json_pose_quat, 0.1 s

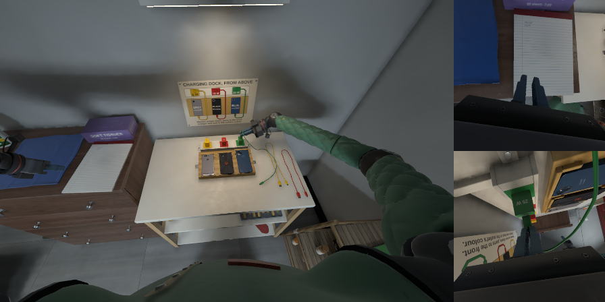R 840 -173 910, 1 89 -46, -100 2 0, 6. L 568 620 1068, 46 -13 -88, -26 -96 1, 13. Base. Head -6 50. Camera 137 -5 1611, 63 -7 -77, -10 -99 0
{"right": {"position": [0.840, -0.173, 0.910], "rotation": [0.371, -0.599, 0.608, 0.365], "gripper": 0.006}, "left": {"position": [0.568, 0.620, 1.068], "rotation": [0.036, 0.961, -0.128, 0.242], "gripper": 0.013}, "base": [0.000, 0.000, 0.000], "head": [-0.105, 0.872]}

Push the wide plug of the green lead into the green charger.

{"right": {"position": [0.838, -0.173, 0.901], "rotation": [0.370, -0.599, 0.609, 0.364], "gripper": 0.008}, "left": {"position": [0.567, 0.620, 1.067]}}
